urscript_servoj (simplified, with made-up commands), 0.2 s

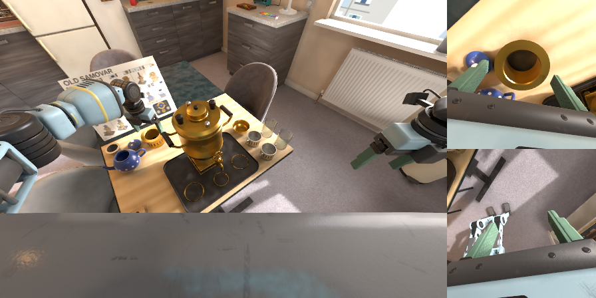R joints 126 85 -98 131 -82 97 -134, 331 -383 1053, 0 -1 -100, 0 -100 1, 88. L joints 96 33 -93 50 88 -76 9, 622 346 859, 0 0 -100, -16 -99 0, 110. Torso joints 468. Base. Head 0 54. Camera 145 0 1377, 58 0 -81, 0 -100 0
right: servoj([2.2070, 1.4818, -1.7122, 2.2794, -1.4395, 1.6883, -2.3367])
right: rq_move(51)
left: servoj([1.6761, 0.5783, -1.6236, 0.8805, 1.5363, -1.3207, 0.1507])
left: rq_move(1)
set_torso([0.468])
set_base([0.000, 0.000, 0.0000])
set_head([-0.0012, 0.9502])

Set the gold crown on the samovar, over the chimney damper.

right: servoj([2.2067, 1.4814, -1.7123, 2.2786, -1.4395, 1.6882, -2.3372])
left: servoj([1.6607, 0.5612, -1.6252, 0.8551, 1.5269, -1.3081, 0.1453])
set_base([0.000, 0.000, 0.0001])
